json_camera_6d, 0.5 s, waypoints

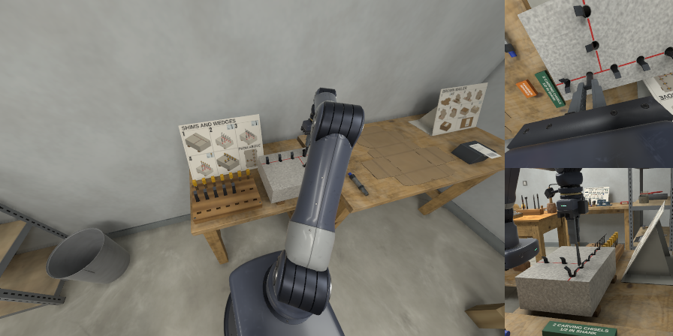R 279 -120 819, -1 69 73, -97 18 -18, 14. Base. Camera 699, 0 -68 -74
{"arm": {"position": [0.279, -0.120, 0.819], "rotation": [0.255, 0.706, -0.661, -0.967, 0.177, -0.184], "gripper": 0.014}, "base": [0.000, 0.000, 0.000]}

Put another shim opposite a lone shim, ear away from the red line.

{"arm": {"position": [0.279, -0.076, 0.864], "rotation": [0.255, 0.707, -0.660, -0.967, 0.178, -0.183], "gripper": 0.000}, "base": [0.000, 0.000, 0.000]}
